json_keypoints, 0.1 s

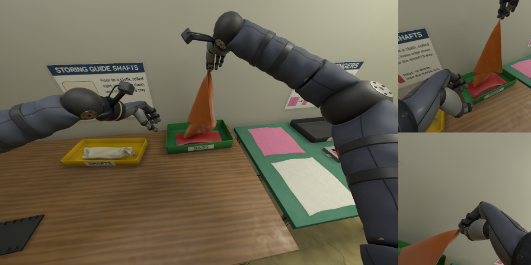R 724 -78 1255, 49 3 -87, 87 -2 48, 0, tips 13 42 124, 22 50 126, 4 49 125, -13 47 122, -28 49 110. L 558 137 1097, 13 -50 -86, -99 -1 -14, 34, tips 15 -22 124, 21 -71 125, 4 -71 125, -12 -72 122, -28 -74 109. Base. Head -3 38. Camera 137 -4 1379, 79 -4 -62, -5 -100 0
{"right": {"points": [665.9, -81.7, 1360.3, 715.4, -78.1, 1250.6, 732.9, -78.4, 1260.3], "thumb": [12.8, 42.2, 124.4], "index": [21.7, 50.5, 125.7], "middle": [4.0, 48.6, 124.9], "ring": [-12.6, 46.6, 121.8], "little": [-27.7, 49.1, 109.6]}, "left": {"points": [542.9, 196.4, 1200.1, 531.2, 136.2, 1093.5, 584.7, 136.9, 1101.0], "thumb": [14.9, -22.0, 124.0], "index": [21.1, -70.9, 125.1], "middle": [4.2, -71.3, 125.0], "ring": [-12.4, -72.1, 121.6], "little": [-27.8, -73.9, 109.4]}, "base": [0.0, 0.0, 0.000], "head": [-0.052, 0.662]}

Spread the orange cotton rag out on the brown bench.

{"right": {"points": [659.2, -87.9, 1387.8, 713.2, -81.7, 1280.4, 730.3, -81.5, 1290.8], "thumb": [16.4, 57.0, 118.8], "index": [20.3, 41.0, 122.2], "middle": [4.4, 45.1, 123.1], "ring": [-12.6, 47.3, 121.7], "little": [-27.8, 49.8, 109.5]}, "left": {"points": [542.7, 196.4, 1200.1, 531.1, 136.2, 1093.5, 584.4, 136.9, 1100.9], "thumb": [15.0, -21.9, 124.0], "index": [21.1, -70.7, 125.1], "middle": [4.1, -71.9, 125.0], "ring": [-12.5, -72.7, 121.6], "little": [-27.8, -74.5, 109.4]}, "head": [-0.052, 0.661]}
